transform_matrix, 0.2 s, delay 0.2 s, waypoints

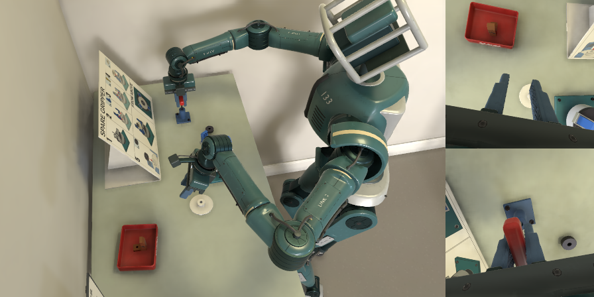R 612 -146 944, 1 0 -100, -93 -36 0, 15. L 478 301 1056, 45 7 -89, 17 -99 1, 32. Base. Camera 249 908 2006, 12 -63 -77, -98 -18 -1
right matrix: 0.365 -0.931 0.006 0.612 -0.931 -0.365 -0.004 -0.146 0.006 -0.004 -1.000 0.944; gripper: 0.015
left matrix: 0.880 0.165 0.446 0.478 0.150 -0.986 0.070 0.301 0.451 0.005 -0.892 1.056; gripper: 0.032
base: 0.000 0.000 0.000

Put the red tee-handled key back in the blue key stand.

right matrix: 0.378 -0.926 0.004 0.612 -0.926 -0.378 -0.009 -0.146 0.010 -0.001 -1.000 0.943; gripper: 0.032
left matrix: 0.880 0.165 0.445 0.477 0.150 -0.986 0.070 0.301 0.451 0.005 -0.893 1.056
